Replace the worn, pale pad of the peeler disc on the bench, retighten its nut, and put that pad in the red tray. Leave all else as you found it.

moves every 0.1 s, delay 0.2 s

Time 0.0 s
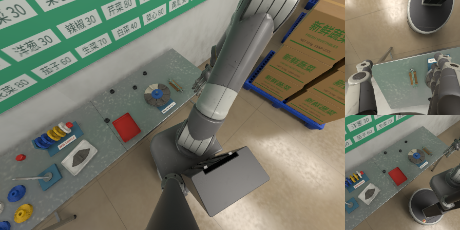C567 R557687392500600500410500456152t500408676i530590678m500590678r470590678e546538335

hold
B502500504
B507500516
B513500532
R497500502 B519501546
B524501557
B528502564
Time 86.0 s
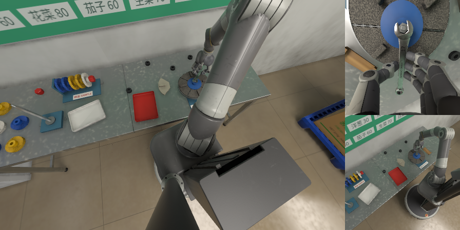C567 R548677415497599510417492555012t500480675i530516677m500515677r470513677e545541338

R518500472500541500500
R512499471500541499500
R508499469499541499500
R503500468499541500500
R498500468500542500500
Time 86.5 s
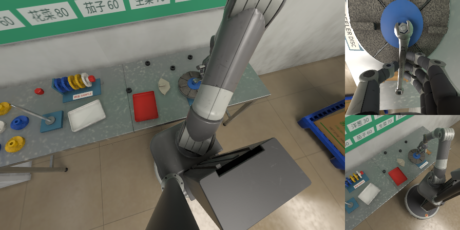C567 R558677401505599509481492598012t500480675i530516677m500515677r470513677e538534333

R492500469500542500500
R487499471499541500500
R483499473499541500500
R479500475499541499500
R475500480500541499500
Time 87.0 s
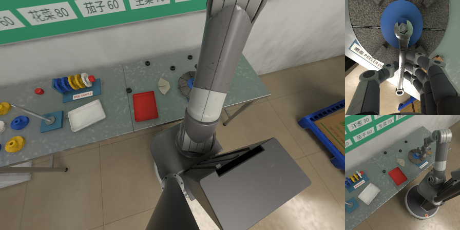C567 R554677384510599503557492582012t500480675i530516677m500515677r470513677e526529328

R473500484500542500500
R471500488500542500500
R469500493499541500500
R468500498500541500500
R468500503500542500500e484503502
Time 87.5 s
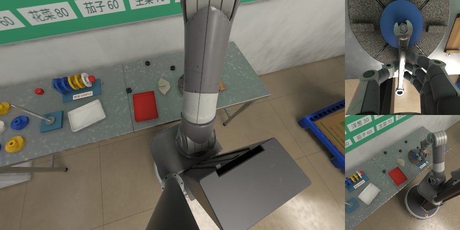C567 R540677375509599495598492517012t500480675i530516677m500515677r470513677e512528325

R469499508500542500500e484505505
R471499512500541500500e482506507
R474500516500538500500e482508508
R479500517500534501500e485509508
R484499516501528501500
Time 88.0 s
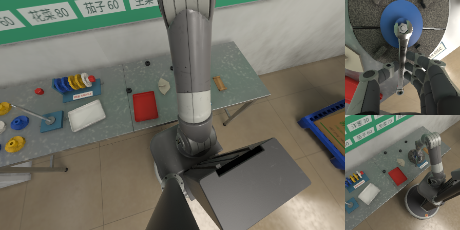C567 R523677378503599489581491442012t500480675i530516677m500515677r470514677e502530327

R488499514501522500500
R491500514500520500500
R492500514500519500500
R493499515501519500500
R494499516501519500500
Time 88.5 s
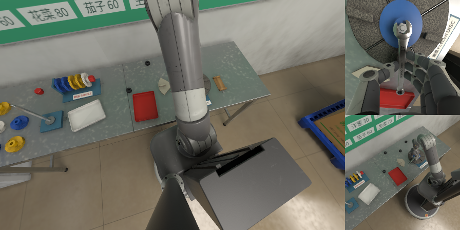C567 R516677386498599489544491411012t500480675i530516677m500515677r470514677e495534331

R495500515501517500500
R496499513501514500500
R498499509501508500500
hold
hold
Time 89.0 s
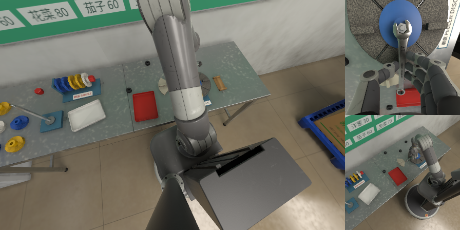C567 R514677392495599491516492402011t500481675i530516677m500515677r470515678e491537335

R499499503
R499499502
R498499499500496500500
R496499496500493500500
R490499493500495500500
R486496492500497500500
R494482496500496500500
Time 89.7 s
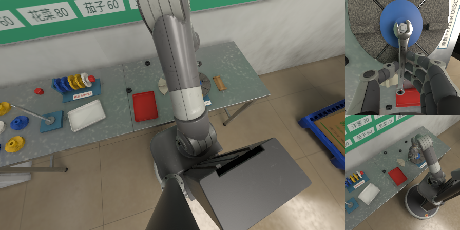C567 R514677391495599491519492402012t500480675i530516677m500515677r470514677e491537334

R509470501500492500500
R531473506501481499500
R547485510501470499500
R554494513500465499500
R556498513500464499500
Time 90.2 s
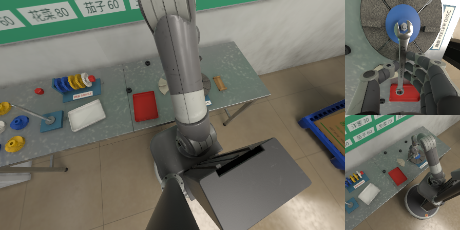C567 R516667391498600491535493407012t500480675i530516677m500515677r470514677e494532328

R556499512501464499500
R555500512502464499500
R555500512502464499500
R555499512502465499500
R556500513502464499500
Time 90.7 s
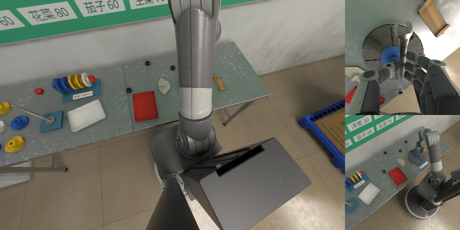C567 R546666398504600493586493450012t500480675i530516677m500515677r470514677e509534335

R555502512502465500500
R551513511502468500500e540511510
R544526509502472500500
R527540506501482500500
R510548502501493500500
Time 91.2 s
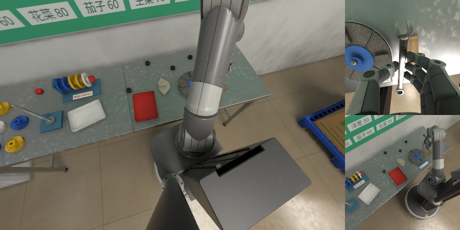C567 R577668404507600500599493513012t500480675i530516677m500515677r470514677e528538341

R500543501501498499500
R498532500
R498519499
R498511499
R499507500
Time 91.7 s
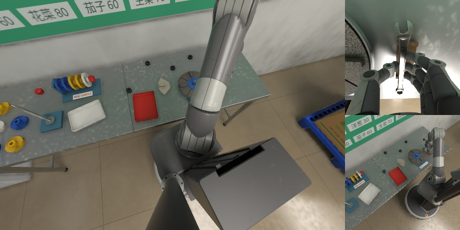C567 R584690406507600502595493530012t500480675i530516677m500515677r470514677e538550351

R499506499
R500503500
hold
hold
R500501500500501501500t500513495i500491496m500493497r500490496
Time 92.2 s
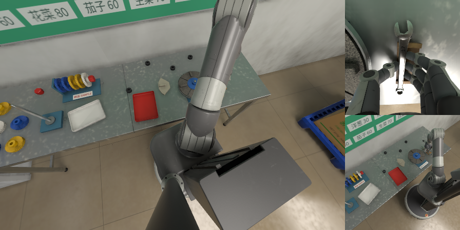C567 R584694406507600502595492529012t500480675i530516677m500515677r470514677e538552352

Rt500499500i500499500m500499500r500499500
Rt500499500i500502500m500502500r500501500
Rt500498500i500503500m500503500r500503500
Rt500497500i500504500m500504500r500504500
Rt500492500i500509500m500510500r500512500
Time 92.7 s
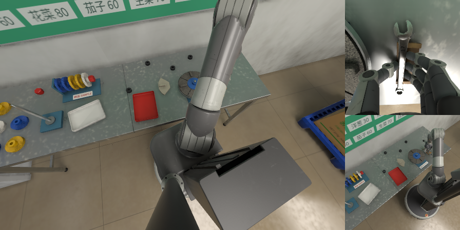C567 R584694406507600502596493529015t500478676i530517678m500516677r470515678e539552352

Rt500490500i500511501m500510501r500515501
Rt500494500i500511501m500510501r500515501
Rt500495500i500505500m500505500r500508500
Ri500503500m500503500r500502500
R500494500i500501500r500498500
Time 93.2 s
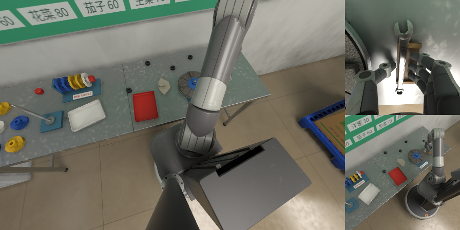C567 R584694406507600502596493529033t500470675i530528678m500526678r470528678e539552352

R500481500t500498501i500499500r500497500
R499465499500499500500t500500501
R496451499t500501500m500499500
R485450499500494500500t500502500i500499500
R466460499500485500500
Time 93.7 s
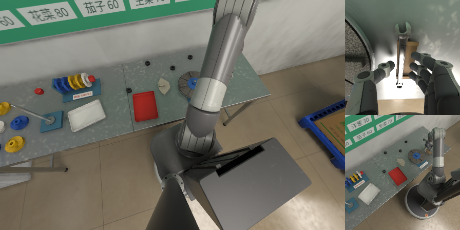C567 R584686406507600502595493529038t500467676i530529678m500529678r470529678e537547348

R450475497499478500500
R442489497499475500500
R438498497499473501500
R438501496498473501500
R438500496498473501500
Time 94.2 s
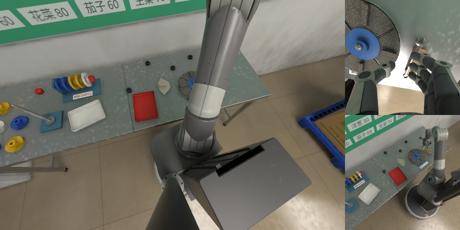C567 R564668405506600505583493556036t500469676i530529678m500528678r470529678e527534335

R437500496499473501500
R438500496500473501500
R439500497499473501500
R438500496499474501500
R438500497499474501500
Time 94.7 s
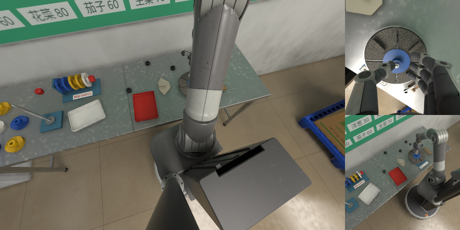C567 R529668403503600505543494590035t500469676i530529678m500528678r470529678e518530329

R438501496499473500500
R438503496499474500500
R442510497499478501500e488507510
R451522497500484501500e487512518
R464528498500491501500
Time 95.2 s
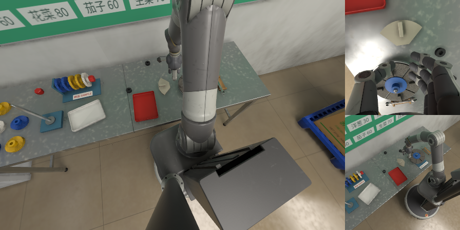C567 R495669401500600504494496600035t500469676i530529678m500528678r470529678e509530329

R477525499
R489516499
hold
R500501500
hold
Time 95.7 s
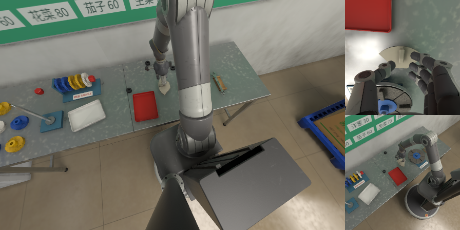C567 R477681400499600503478497597035t500469676i530529678m500528678r470529678e503537338

hold
R497500499500501500500
R495500498500503500500
R496500499
hold
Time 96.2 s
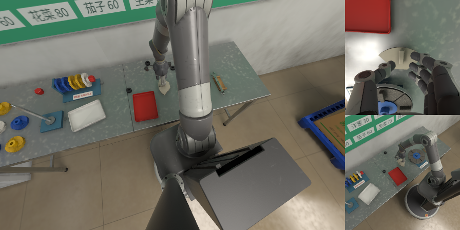C567 R476681399499600503479497598035t500469676i530529678m500528678r470529678e502537338

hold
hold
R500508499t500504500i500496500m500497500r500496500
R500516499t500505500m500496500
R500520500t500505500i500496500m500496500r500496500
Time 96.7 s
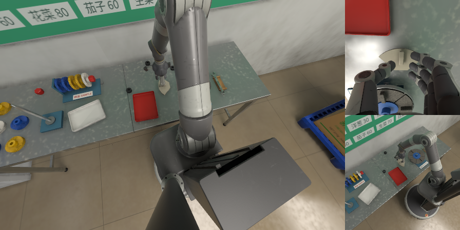C567 R476681399499600503481496598035t500469676i530529678m500528678r470529678e502537338

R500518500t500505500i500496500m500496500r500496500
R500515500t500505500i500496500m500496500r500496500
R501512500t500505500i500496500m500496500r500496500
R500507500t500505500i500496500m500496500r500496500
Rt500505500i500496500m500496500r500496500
